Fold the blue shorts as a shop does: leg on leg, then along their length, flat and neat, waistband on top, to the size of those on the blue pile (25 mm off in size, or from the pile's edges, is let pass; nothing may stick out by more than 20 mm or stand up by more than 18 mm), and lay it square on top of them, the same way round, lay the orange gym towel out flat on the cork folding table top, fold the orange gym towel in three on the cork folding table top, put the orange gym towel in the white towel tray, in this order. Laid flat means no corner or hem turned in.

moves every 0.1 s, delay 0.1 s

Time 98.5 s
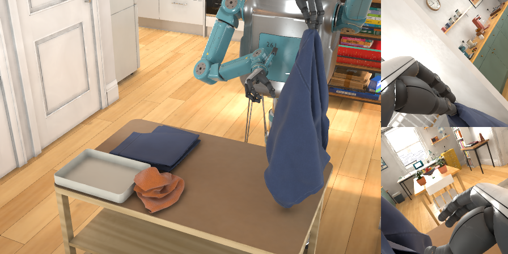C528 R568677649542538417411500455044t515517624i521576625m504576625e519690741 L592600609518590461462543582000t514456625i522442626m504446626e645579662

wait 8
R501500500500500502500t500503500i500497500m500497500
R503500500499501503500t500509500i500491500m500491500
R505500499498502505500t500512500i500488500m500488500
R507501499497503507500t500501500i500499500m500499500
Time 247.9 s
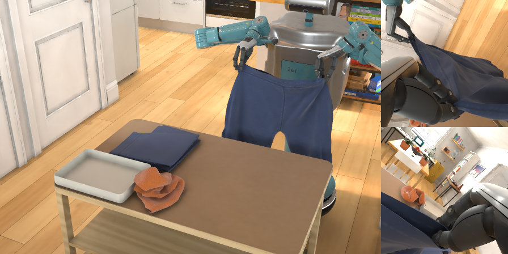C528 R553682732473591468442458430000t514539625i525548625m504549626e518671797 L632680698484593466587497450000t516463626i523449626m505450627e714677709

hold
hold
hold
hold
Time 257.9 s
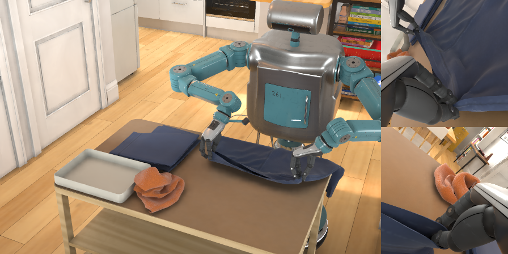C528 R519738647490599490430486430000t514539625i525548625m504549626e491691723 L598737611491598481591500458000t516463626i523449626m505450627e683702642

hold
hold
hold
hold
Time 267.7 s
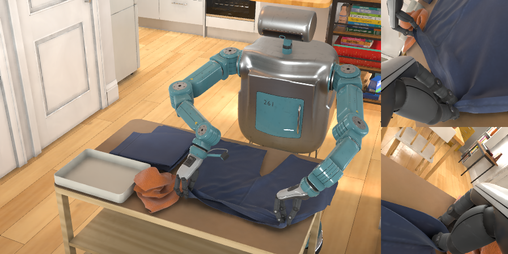C528 R497746597493599493430490430010t515534624i522556626m504561625e492693687 L577745561491598481591500458000t516463626i523449626m505450627e637694617

Rt501490500i499511500m500506500
Rt501493500i499505500
hold
Rt500498500i500499500
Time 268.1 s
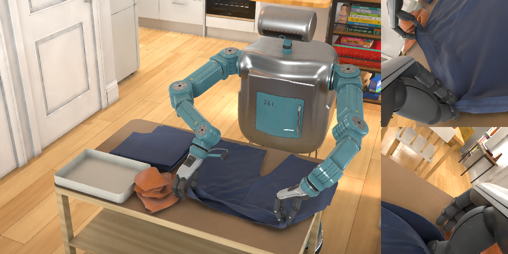C528 R497746597493599493430489430028t516524624i521567625m504566625e492693687 L577745561491598481591500458000t516463626i523449626m505450627e637694617

hold
Rt499501500
Rt499502500
hold
Rt499502500
Rt500502500
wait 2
R499496498t500497500i500503500m500503500
R498490496501500499500
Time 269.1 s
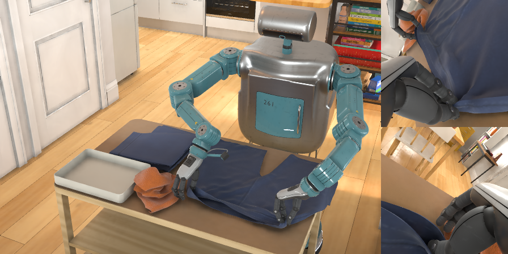C528 R497746597493599493430490430024t515527624i521566625m504567625e492693687 L577745561491598481591500458000t516463626i523449626m505450627e637694617

R498483495502499498500
R499478496502498498500
R501473500501493499500
R503470504501488500500e488483508
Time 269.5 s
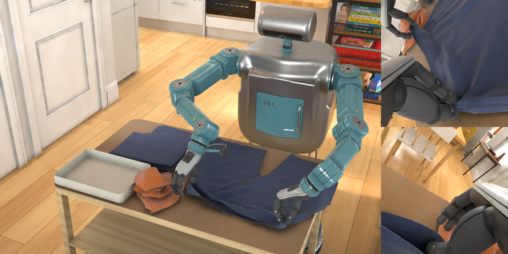C528 R497740595495600495430492429030t515524624i521569625m504569625e493690686 L577745561491598481591500458000t516463626i523449626m505450627e637694617

R505472506500485500500t500501501e487485510
R507477507501485499500e488488511
R508482509501485499500
R509484510502485499500t499501500
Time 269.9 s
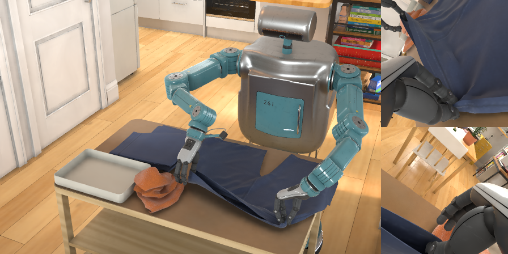C528 R499727598496600495448494415030t516524625i521569625m504569625e486683691 L577745561491598481591500458000t516463626i523449626m505450627e637694617

R510485511502485499500
R511485512502485499500t498500499
R511487514502485500500t497500499
R512489516502485500500
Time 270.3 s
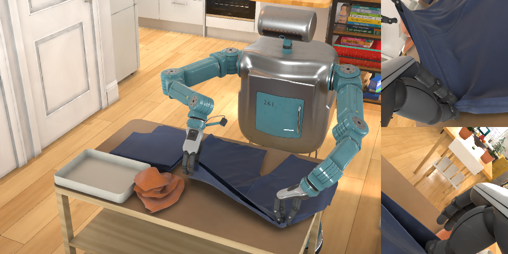C528 R504722602498600496465496406029t517525625i521569625m504569625e484681694 L577745561491598481591500458000t516463626i523449626m505450627e637694617

R514491517502485499500t496499500
R514492517502485499500
R513495516502487499500t496498500
R511497515502489499500t495497500 L501501499
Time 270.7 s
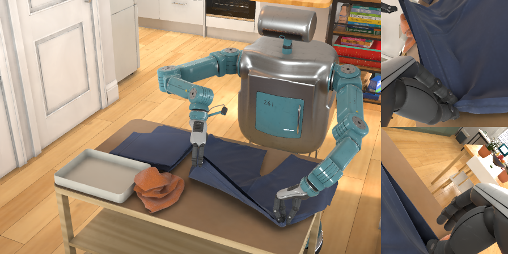C528 R511718610499600498489498401027t517527624i521569625m504569625e480680700 L577745561491598481590500457000t516463626i523449626m505450627e637694617

R508499512502492499500t495496500e496496507
R505499509501494500500t495495500 L501501499
R502499505t495494501
R500500502t494493501
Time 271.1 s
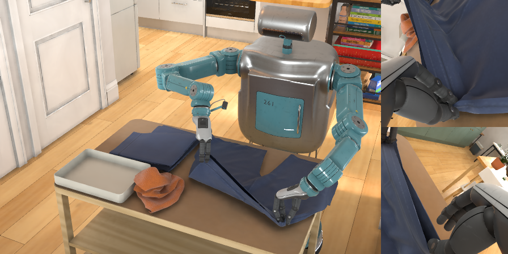C528 R514717614500600499499499400026t516528624i521569625m504569625e479679702 L576745561491598481590501457000t516463626i523449626m505449627e637694617

Rt494492501
Rt494492500
Rt497499500i500497500m500497500
R496502498501502500500t499503500i500495500m500495500
R494504496502504499500i500495500m500495500
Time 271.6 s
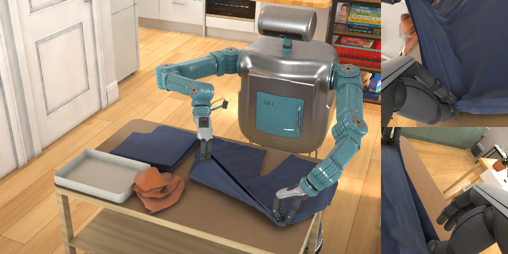C528 R515717614500600499500499400027t516527624i521569625m504569625e479679702 L576745561491598481590501457000t516463626i523449626m505449627e637694617

R492506493502506499500t499502501i500494500m500495500
R490507491503507500500t499502501i500494500m500495500
R487510488503509500500t499502500i500494500m500495500
R486513486503511500500t499504500i500494500m500495500
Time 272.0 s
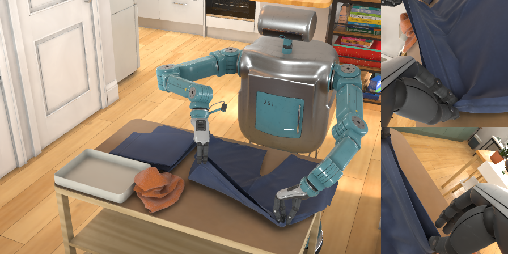C528 R512719612500600502492502400014t516533624i521561626m504562625e480680699 L577745561491598481591500458000t516463626i523449626m505450627e637694617

R486515486504513499500t499504500i500494500m500495500
R487515486504513499500t499504500i500494500m500495500
R488515486503513500500t499504500i500493499m500494500
R488516486503512500500t499504500i500493499m500494500
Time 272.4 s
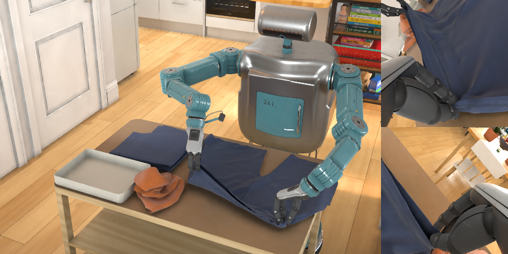C528 R505726605503600508473509404002t516537624i521554626m504555626e485682692 L577745561491598481591500458000t516463626i523449626m505450627e637694617

R488517487504512499500t499505500i500494499m500494500
R489518488504512498500t499506500m500494500
R489518489504511498500i499496499m500498499
R490519489503511499500t500510497i499494498m501497498
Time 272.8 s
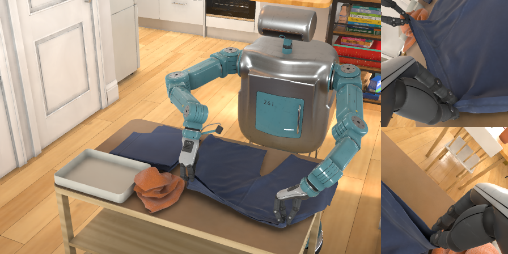C528 R500733600507599514457515411000t515537626i522550626m504550627e492684686 L577745561491598481591500458000t516463626i523449626m505450627e637694617

R492520490503511499500t501515495i499491497m501495497
R493521491503510498500t501516494i499489496m501494497
R495519493503506499500
R497516495
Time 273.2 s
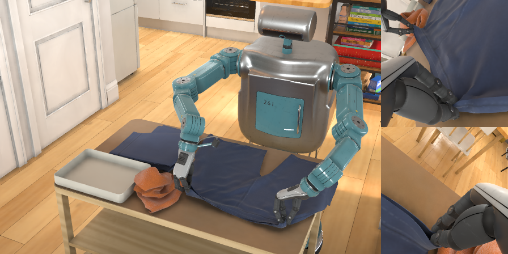C528 R497740596512598517445521419000t515538626i522550626m504550626e497687681 L577745561491598481591500458000t516463626i523449626m505450627e637694617

R499512497500501500500
R500509499500500499500
hold
hold
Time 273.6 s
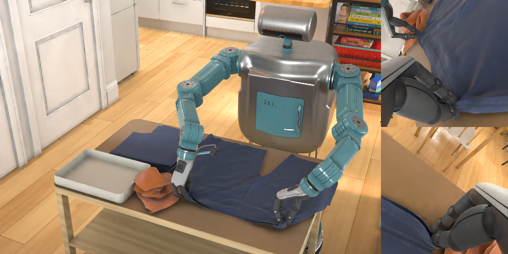C528 R497746595513597518444522420000t515538626i522549625m504550626e501689679 L577745561491598481591500458000t516463626i523449626m505450627e637694617

R500500500
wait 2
Rt501510496i499497498m500499498
Rt500500498i499507500m500507499
Rt500494499i500515502m500513500
Rt501492499i499514499m500513500
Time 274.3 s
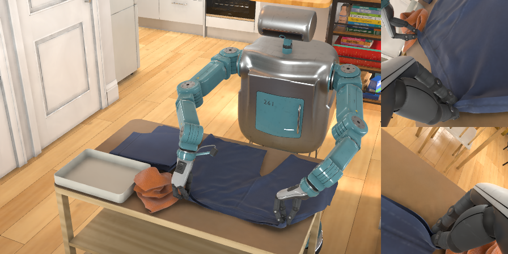C528 R497746595513597518444522420000t515538624i521552626m504553625e501689679 L577745561491598481591500458000t516463626i523449626m505450627e637694617

Ri500510499m500508500
Rt500497500i500503499m500502500
hold
hold
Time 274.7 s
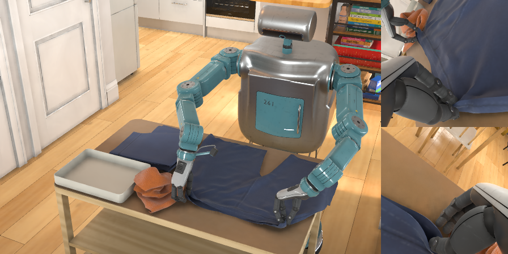C528 R497746595513597518444522420018t515530624i521564625m504563625e501689679 L577745561491598481591500458000t516463626i523449626m505450627e637694617

hold
hold
hold
Rt500499500
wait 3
R501500498500500501500
R501500496499500501500
R503498493498500501500
R503497492498500502500
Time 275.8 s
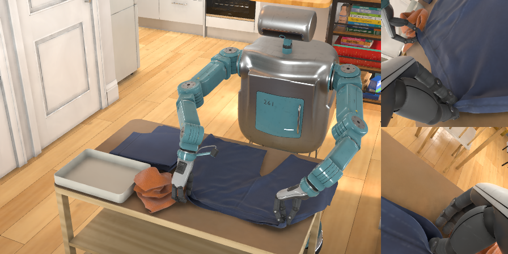C528 R497746594512598518444522420018t515530624i521564625m504563625e502689679 L577745561491598481591500458000t516463626i523449626m505450627e637694617

R504494491497500503500
R504492490496500503500
R504489492495500503500
R503488495496500503500e495492502
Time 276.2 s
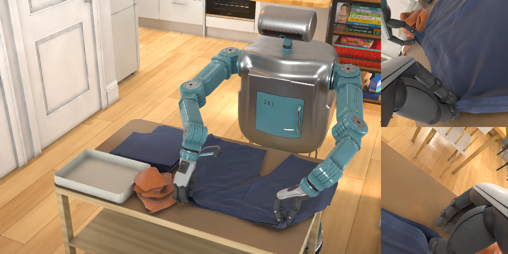C528 R499743590508599513443515419018t515530624i521564625m504563625e504688677 L577745561491598481591500458000t516463626i523449626m505450627e637694617

R502486498496500502500
R503486499497500502500
R502487500498500501500
R502489500498500501500
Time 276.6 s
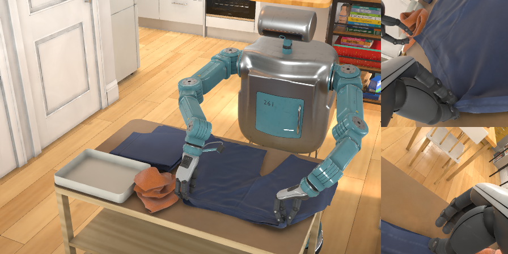C528 R499738589505600508443509418018t515530624i521564625m504563625e501685678 L577745561491598481591500458000t516463626i523449626m505450627e637694617

R501492501
R500495501
hold
hold
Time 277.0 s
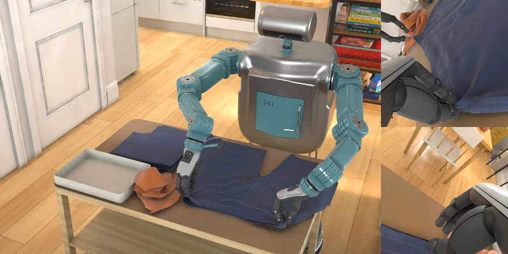C528 R500735589504600506443507418018t515530624i521564625m504563625e500684679 L577745561491598481591500458000t516463626i523449626m505450627e637694617

hold
R502496502499498501500t500494500i500506500m500507500
R505492505499495501500t500488500i500512500m500512500
R508487509499492501500
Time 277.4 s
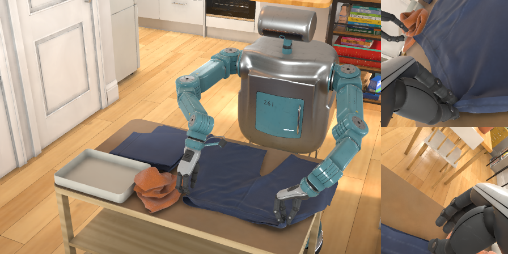C528 R501733589503600505444506417025t515527624i521567625m504567625e499683679 L577745561491598481591500458000t516463626i523449626m505450627e637694617

R511483511498489501500
R517480514497486501500
R521479516497483501500
R525482517498482501500
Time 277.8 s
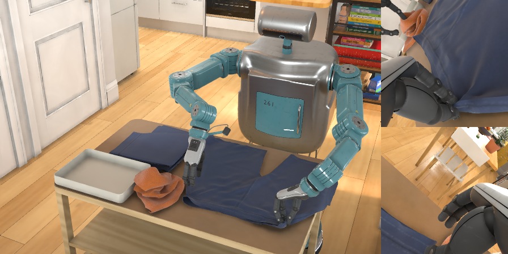C528 R506726595501600502460502408042t515518624i521575625m504575625e493681685 L577745561491598481591500458000t516463626i523449626m505450627e637694617

R527487518499482500500e488494512
R532491518499483500500e491495510
R536493518500483500500
R541494518501482499500
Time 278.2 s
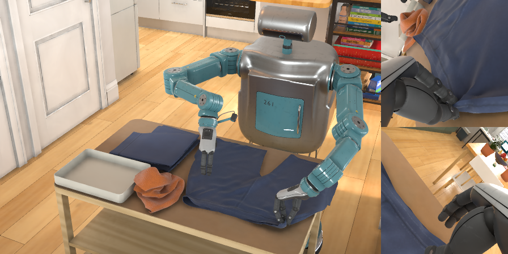C528 R521720603499600499488499401042t515518624i521576625m504575625e487679690 L577745561491598481591500458000t515463626i523449626m505450627e637694617

R544495518501482499500
R546496517500483500500
R547496516500483500500
R548497516501484499500e509497490
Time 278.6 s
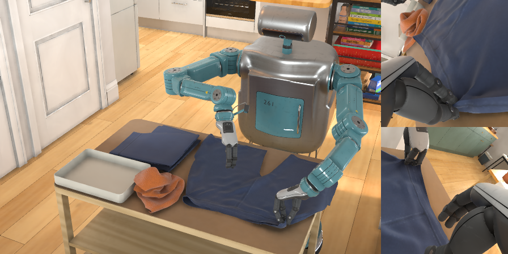C528 R540718610499600499514499401042t515518624i521576625m504575625e488679689 L577745561491598481591500458000t515463626i523449626m505450627e637694617

R548497516501484499500e511496489
R547497515500484500500e513498487
R548498514500484500500e515499486
R548499514500484500500
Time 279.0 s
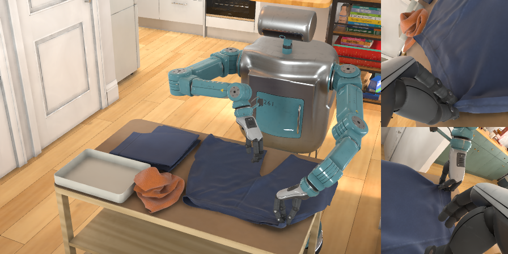C528 R558717616499600500534500406042t515518624i521576625m504575625e492678685 L577745561491598481591500458000t515463626i523449626m505450627e637694617

R547499514500483500500
R547502515501483499500
R547506515501484499500
R547511514500485500500
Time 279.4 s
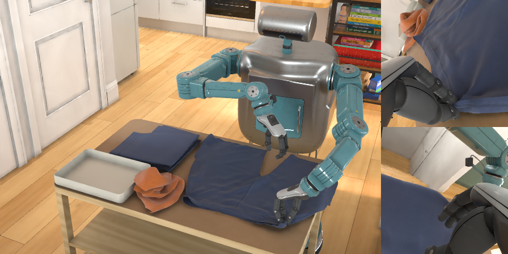C528 R578718622500600500556500417042t515518624i521576625m504575625e500679678 L577745561491598481591500458000t515463626i523449626m505450627e637694617

R546515513500486500500
R544519512500486499500
R543522512500486499500e528510488
R542524511500486500500
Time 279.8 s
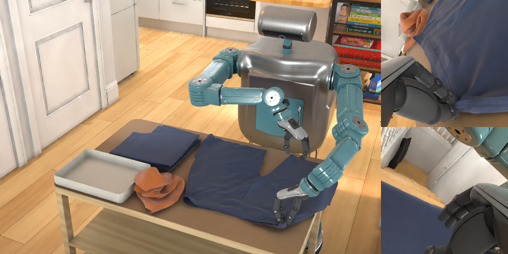C528 R597725628500600500572500430042t515518624i521576625m504575625e511683672 L577745561491598481591500458000t516463626i523449626m505450627e637694617

R540524510500487500500
R535523509500489499500
R528520507500491499500
R521515505499493500500
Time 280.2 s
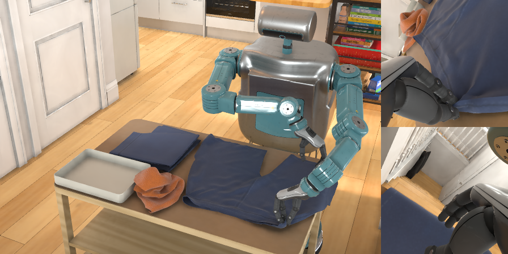C528 R614735632500600501583500444042t515518624i521576625m504575625e523688668 L577745561491598481591500458000t516463626i523449626m505450627e637694617

R515511504499495500500
R508505502
hold
hold
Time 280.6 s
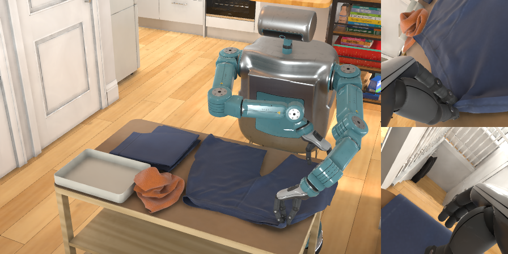C528 R619738633500600500586500450042t515518624i521576625m504575625e529691667 L577745561491598481591500458000t516463626i523449626m505450627e637694617

hold
R500502500
R500504500
R500507500
R500508500
R500510500
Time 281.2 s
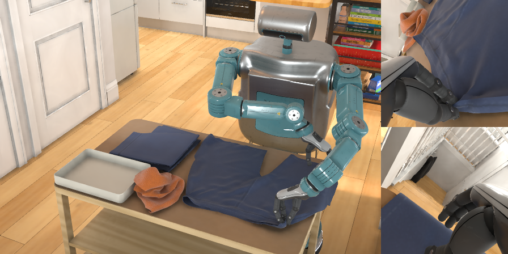C528 R619740633500600500586500450042t515518624i521576625m504575625e529692667 L577745561491598481591500458000t516463626i523449626m505450627e637694617

R500512500
R500513500
R500513500
R500511500
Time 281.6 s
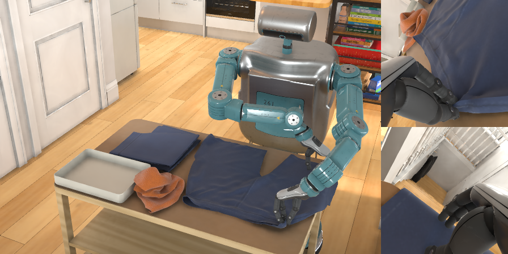C528 R619745633500600500586500449042t515518624i521576625m504575625e529695668 L577745561491598481591500458000t516463626i523449626m505450627e637694617

R500509500
R500507500e501511503
R500505499e501513503
R499504500e501508502
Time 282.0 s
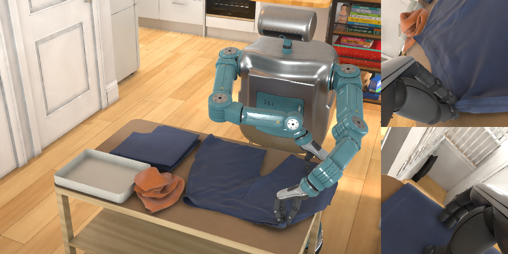C528 R619748633500600499586500450042t515518624i521575625m504575625e530699669 L577745561491598481591500458000t516463626i523449626m505450627e637694617

R499504500
Rm500501501
Rt500501501i500500501
hold
Rm499502500
Rt500501500
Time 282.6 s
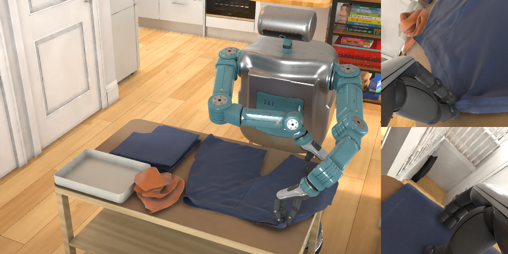C528 R619748633500600499586500450042t515518625i521575626m504575625e530699669 L577745561491598481591500458000t515463626i523449626m505450627e637694617

hold
Ri499501500
Rt500503500i500497500m500500501
Rt500506500i500494500m501496501
Rm501495500
Rt500506500i500493500m500494500
Rt500506500i500493500m500494500
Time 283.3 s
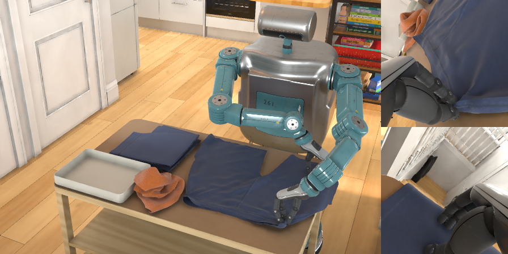C528 R619748633500600499586499450036t515521625i521571626m504572626e530699669 L577745561491598481591500458000t515463626i523449626m505450627e637694617

Rt500507500i500493500m500495500
Rt501507499i500492499m500494499
Rt501508499i500492499m500494500
Rt501508499i500492499m500495500
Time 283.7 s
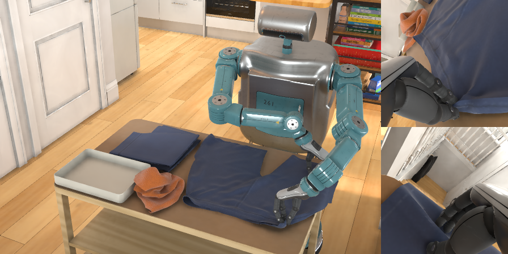C528 R619748633500600499586500450024t514525625i521563626m504565625e530699669 L577745561491598481591500458000t515463626i523449626m505450627e637694617

Rm500495500
Rt501506500i500495500m500495500
Rt501506500i500495500m500495500
Rt501501500i500495500m500495500
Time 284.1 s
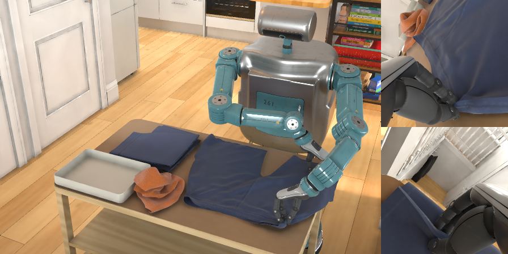C528 R619748633500600499586500450014t514529625i521557626m504559625e530699669 L577745561491598481591500458000t515463626i523449626m505450627e637694617

Ri500494500m500495500
Ri500493499m500494500
Ri500493498m500494499
Ri500494498m500494499
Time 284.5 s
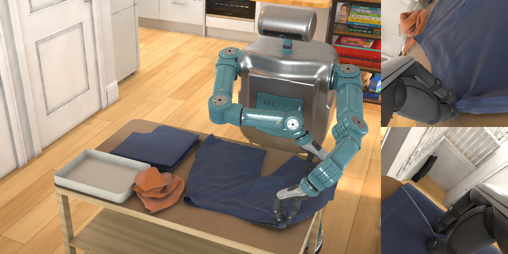C528 R619748633500600499586500450009t514528625i521551626m504554626e530699669 L577745561491598481591500458000t515463626i523449626m505450627e637694617

Rt501508499m500498499
R499505500501500500500t502513497i499494498m500497498
Rt502518495i498491496m501495497
hold
hold
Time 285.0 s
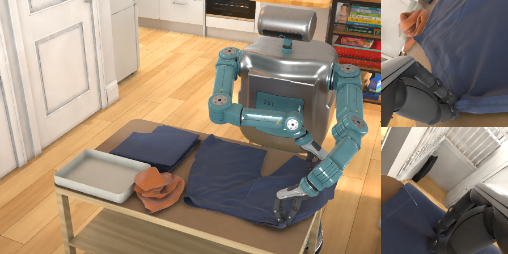C528 R619748633500600500586500450004t514530625i521547625m504552625e530699669 L577745561491598481591500458000t516463626i523449626m505450627e637694617

hold
R499504500
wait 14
R499501500
R499498500
R498494501
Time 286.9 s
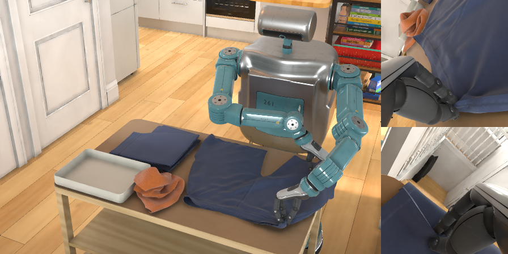C528 R619748633500600500586500450003t514532624i520547624m505551624e530699669 L577745561491598481591500458000t516463626i523449626m505450627e637694617

R497489501
R495485502
R492484503
R487488505
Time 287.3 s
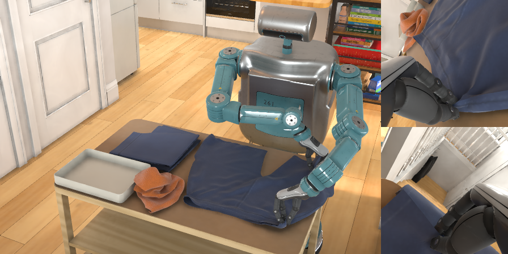C528 R617743634500600500586500450001t513533624i520547624m505550624e528697669 L577745561491598481591500458000t516463626i523449626m505450627e637694617

R483493507t503514496
R481497508
R481498507
R481499507
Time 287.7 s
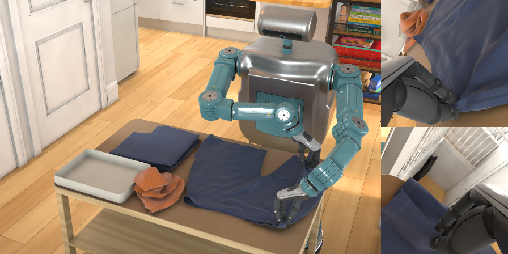C528 R610740636500600500586500450000t513533624i520547624m505550624e521696670 L577745561491598481591500458000t516463626i523449626m505450627e637694617

R481500507
R481501507
R481503507
R482506507
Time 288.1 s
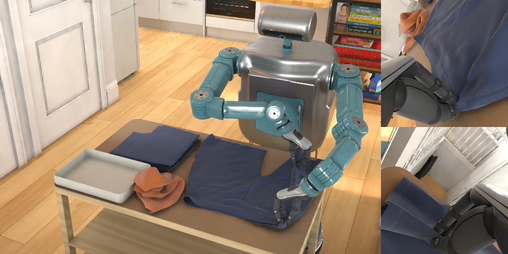C528 R601741640500600500586500450000t513533624i520547624m505550624e511697675 L577745561491598481591500458000t516463626i523449626m505450627e637694617

R484510507
R487510506
R490510505
R493508503e493500504
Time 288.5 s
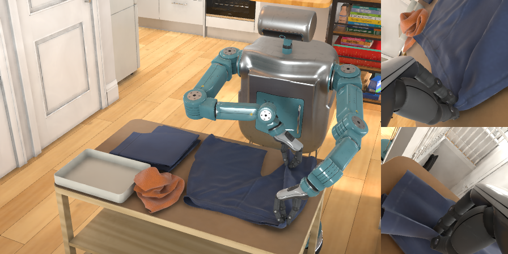C528 R595745642500600500586500450001t513533624i520547624m505550624e506699678 L577745561491598481591500458000t516463626i523449626m505450627e637694617

R495506502
R497503501
hold
hold
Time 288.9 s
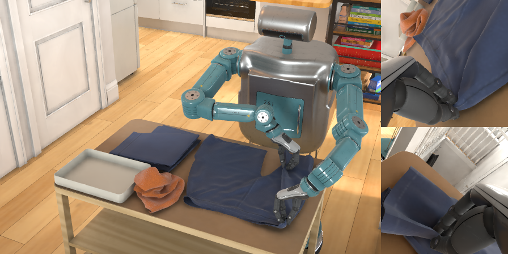C528 R594746643500600500586500450001t513533624i520547624m505550624e504699679 L577745561491598481591500458000t516463626i523449626m505450627e637694617

Ri500493497
Rt503508498i501500500m499504501
Rt502497500i501514502m499515502
Rt502489500i500522501m500516501
Rt501487501i499522501m500518501
R500500500t500491500i499516499
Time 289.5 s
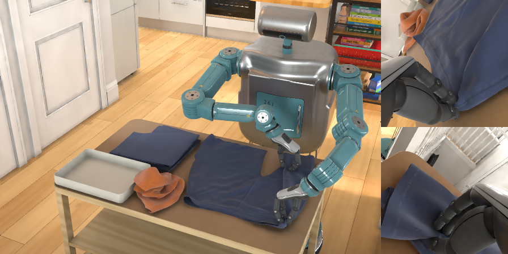C528 R594746643500600500586500450026t515525624i521566626m504567625e504699679 L577745561491598481591500458000t516463626i523449626m505450627e637694617

Ri500510499
Rt500497500
hold
hold
